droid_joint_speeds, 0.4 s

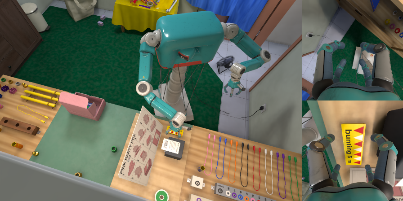R joints 58 29 -55 65 -117 87 -64, 540 -189 44, -2 0 -100, 27 -96 -1, 107, tips 0 -60 123, 60 0 123, 0 61 123, -60 0 123. L joints 37 56 -40 134 -128 105 32, 377 271 153, 29 10 -95, 79 -59 18, 54, tips 0 34 123, 33 0 123, 0 -33 123, -34 0 124. Torso joints 474. Base. Camera 901 -441 1253, -46 10 -88, 19 98 1

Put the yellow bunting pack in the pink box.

[-0.03, -0.06, -0.03, -0.12, -0.03, -0.09, -0.05, 0.15, 0.000, 0.000, 0.000, 0.000, 0.000, 0.000, 0.000, 0.000, 0.000, 0.000, 0.000, 0.000, 0.01, 0.00, 0.01, 0.00, 0.01, 0.01, 0.00, 0.58, 0.000, 0.000, 0.000, 0.000, 0.000, 0.000, 0.000, 0.000, 0.000, 0.000, 0.000, 0.000, -0.004, 0.000, 0.000, 0.000]
